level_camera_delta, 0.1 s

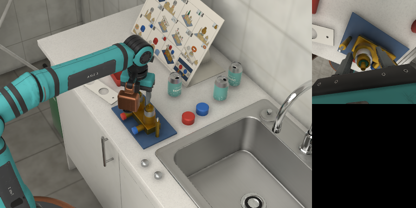R -45 1258 1283, 0 100 0, 97 0 -26, 63. Camera 1335, 1 71 71, 100 -2 0

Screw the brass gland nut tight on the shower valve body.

R500500500500501500500
